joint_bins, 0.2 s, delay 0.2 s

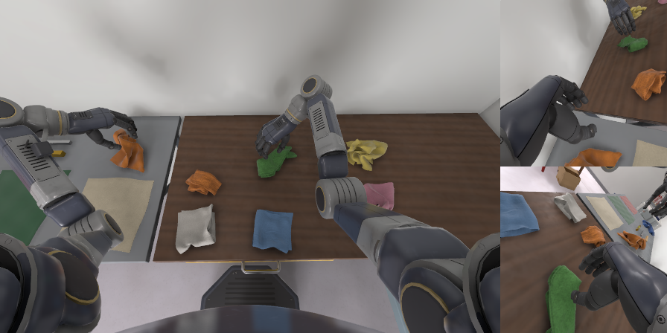R joints -1 49 -4 51 43 -111 -100, 521 -76 904, -3 6 -100, -42 90 6, 39, tips 15 20 125, 21 74 126, 4 74 125, -12 74 121, -28 76 109. L joints 45 43 -4 77 59 -109 -67, 495 372 1002, 15 -19 -97, -61 75 -25, 40, tips 15 -19 125, 21 -74 126, 4 -75 125, -12 -75 122, -28 -77 109. Torso joints 623. Base. Head 0 57. Camera 104 1 1471, 54 0 -84, 0 -100 0

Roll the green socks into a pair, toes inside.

128 125 128 127 129 131 124 106 128 128 128 128 128 128 128 128 128 128 128 128 128 128 128 128 128 128 128 128 128 128 104 128 128 128 128 128 128 128 128 128 128 128 128 128 128 128 128 128 128 128 128 128
